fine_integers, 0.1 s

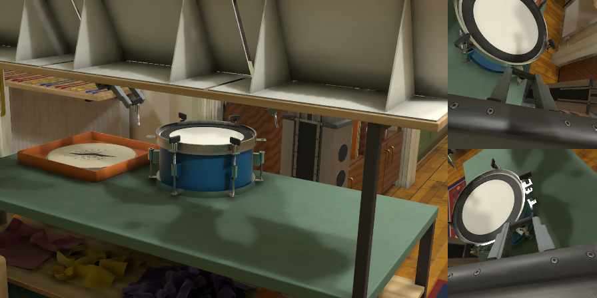R 591 -137 1039, -4 76 -65, 99 -6 -13, 35. L 406 188 1051, -7 -73 -68, -91 -24 34, 35. Base. Camera 1733 1101 1386, -75 -61 -27, -64 77 3
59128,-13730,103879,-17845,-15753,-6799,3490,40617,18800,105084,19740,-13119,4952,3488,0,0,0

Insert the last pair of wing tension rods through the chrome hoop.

57220,-11949,104552,-16541,-17204,-7451,0,38691,15266,103941,16834,-16738,6470,17,-1,0,2
